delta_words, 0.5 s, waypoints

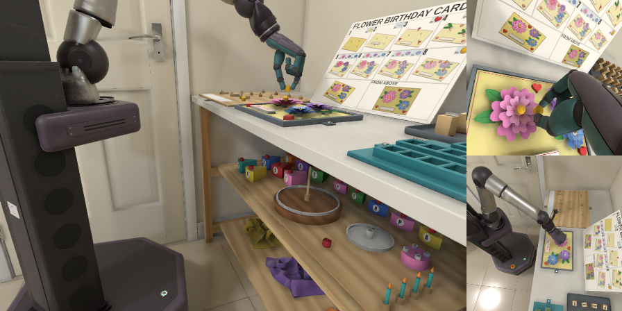R 154 46 773, 0 100 0, 99 0 -12, 4, tips 15 33 124, 15 60 126, 7 44 66, -10 42 58, -22 41 53. Base. Camera 901, 0 31 95, 100 0 0

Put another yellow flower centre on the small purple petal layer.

R right 65 down 18 near 68 ccw 7 close 4t501508498i501492498m500501498r500501498l500501498 B500500500
